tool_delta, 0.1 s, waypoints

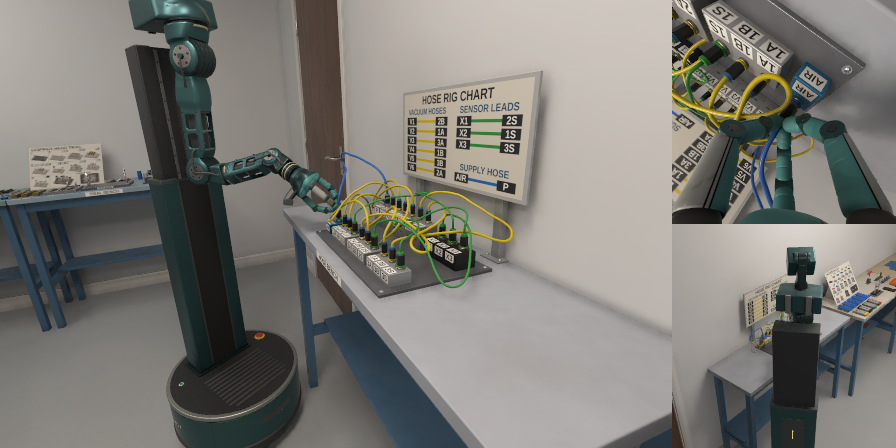R -19 264 1024, 73 68 -4, -16 23 96, 4, tips 0 -12 152, 7 4 148, -10 6 152. Base. Camera 1230, -2 30 95, 100 6 0

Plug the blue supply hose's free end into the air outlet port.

R499499498498506500496t500503498i501501500m505497497 B500500500
